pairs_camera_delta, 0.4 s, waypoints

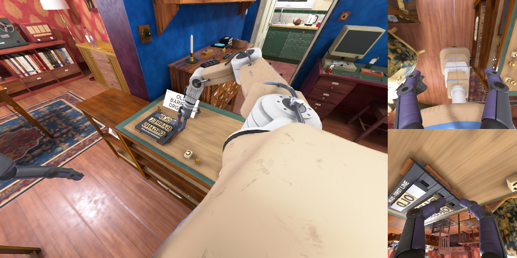R -87 -13 752, -39 71 58, 28 69 -66, 25, tips 0 -21 146, 0 21 146. L -296 146 238, 0 71 71, 53 -60 60, 126, tips 0 75 146, 0 -74 147. Base. Head -58 45. Camera 611, 0 -70 -71

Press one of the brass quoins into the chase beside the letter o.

R: position x=+44 y=+59 z=-58 rotation rx=+6.2 ry=-25.2 rz=-37.0 grip=-1 thumb thumb_x=+0 thumb_y=+0 thumb_z=+1 index index_x=+0 index_y=+0 index_z=+1 | L: position x=+0 y=+0 z=+0 | base forward=+0 left=+0 turn_left=+0.0
